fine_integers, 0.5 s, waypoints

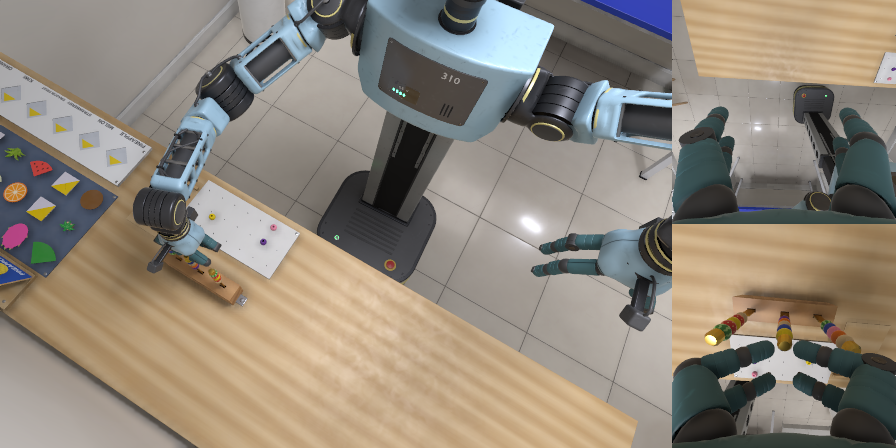R 574 -299 170, 0 1 -100, 5 -100 -1, 15, tips 19 -16 109, 19 16 109, -19 16 109, -19 -16 109. L 404 341 518, 0 0 -100, 0 -100 0, 112, tips 19 66 131, 19 -66 131, -19 -66 131, -19 66 131. Base. Camera 716 68 1078, -36 -12 -93, -47 88 6
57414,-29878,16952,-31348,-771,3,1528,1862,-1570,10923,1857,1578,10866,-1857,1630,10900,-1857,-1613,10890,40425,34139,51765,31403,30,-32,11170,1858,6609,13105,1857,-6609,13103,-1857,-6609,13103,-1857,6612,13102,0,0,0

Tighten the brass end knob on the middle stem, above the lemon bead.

57456,-29891,16906,-31405,-268,-11,0,1861,-769,10918,1857,861,10859,-1857,700,10895,-1857,-686,10886,40425,34132,51793,31396,30,-32,11170,1858,6609,13105,1857,-6609,13103,-1857,-6609,13103,-1857,6612,13102,-6,2,0
